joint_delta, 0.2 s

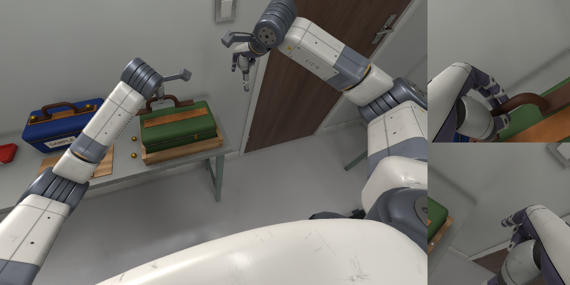R joints 70 54 -56 106 -123 85 -136, 598 -266 284, 0 0 -100, 100 -1 0, 72, tips 15 -12 123, 16 105 124, 6 44 74, -10 40 66, -22 39 60. L joints 56 11 -51 94 12 -89 50, 650 10 227, 21 0 -98, -98 1 -22, 11, tips 15 -34 124, 24 -59 125, 6 -60 125, -10 -43 56, -22 -42 51. Torso joints 730. Base. Camera 120 -22 632, 56 -18 -81, -30 -95 0

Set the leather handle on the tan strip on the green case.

R500499500501500501501499t500500500i500500500m500500500r500499500l501500500 L509454485466473496519489t502486495i498509496m500506498r500500499l501500500 B500500500
